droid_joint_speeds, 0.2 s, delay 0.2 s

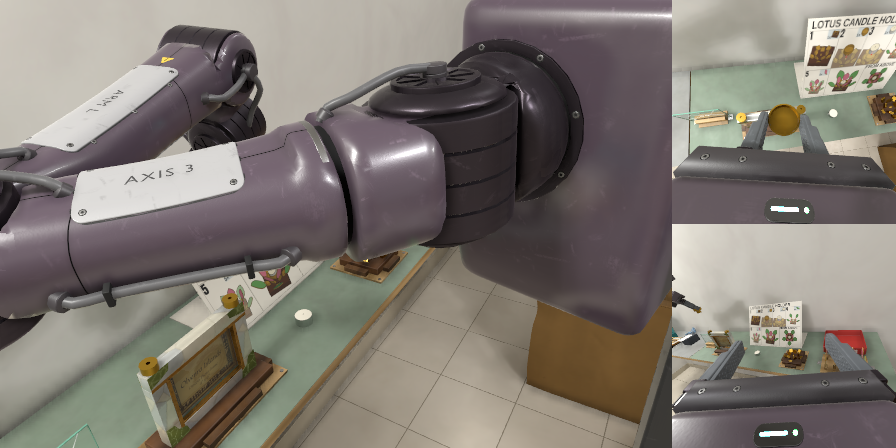R joints 74 127 -118 98 36 65 -86, 309 -528 398, 81 57 -12, 56 -82 -13, 110. L joints 87 66 -77 134 -83 -28 -25, 474 221 382, 61 0 -79, 0 -100 0, 42. Torso joints 879. Base. Camera -119 495 713, 65 -58 -48, -70 -71 -9

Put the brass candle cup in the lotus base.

[-0.02, 0.01, 0.01, 0.02, 0.00, 0.00, -0.01, 0.00, 0.00, 0.02, 0.00, 0.01, 0.01, 0.00, -0.01, 0.71, 0.000, 0.061, -0.147, 0.07]
